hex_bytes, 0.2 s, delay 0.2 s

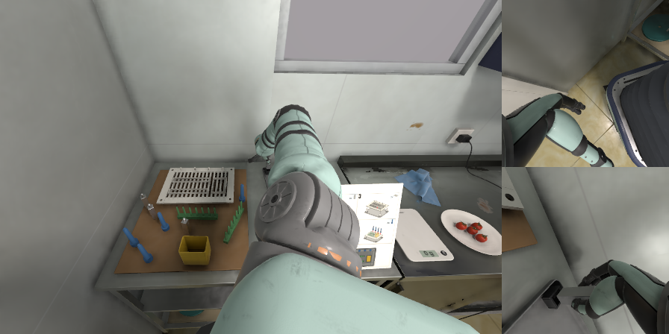R 102 613 746, 35 94 6, -14 -1 99, 16, tips 13 25 104, 18 54 105, 3 54 105. L -188 960 -304, 68 73 13, 73 -68 -1, 81, tips 13 10 103, 18 -89 104, 3 -90 105. Base. Head -66 40. Camera 1497, 2 66 75, 100 -3 0

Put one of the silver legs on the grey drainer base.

7FB8008197ED7E0807FD1800800800800800800800800800800800800800800800000800800800800800800800800800800800800800800
